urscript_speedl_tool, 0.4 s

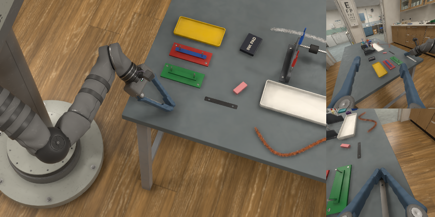R 31 1447 774, 70 64 -32, -41 0 -91, 0. L -57 1214 1200, 70 24 -67, -71 33 -62, 124. Camera 2265, 1 88 47, 100 -1 0

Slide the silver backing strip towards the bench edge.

speedl(in_tool([-0.053, 0.000, -0.057, 0.00, -0.01, 0.00]), a=5) # right
rq_move(254) # right
speedl(in_tool([0.000, 0.000, 0.000, 0.00, 0.00, 0.00]), a=5) # left
rq_move(0) # left
